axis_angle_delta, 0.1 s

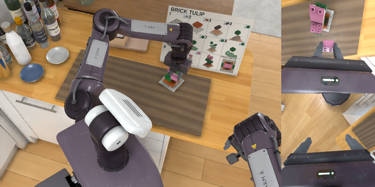R 408 -175 323, 0 0 -100, 0 100 0, 110. L 532 295 163, 0 -1 -100, 42 -91 1, 31. Base. Camera -20 -232 1176, 30 45 -84, 83 -56 0

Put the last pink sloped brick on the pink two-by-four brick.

right position: 0.0 0.0 0.0; rotation: 0.08 -1.00 -0.04 0.1
left position: 1.7 3.6 1.9; rotation: -0.01 0.01 -1.00 6.0; gripper: 2.0
base: 0.0 0.0 0.0
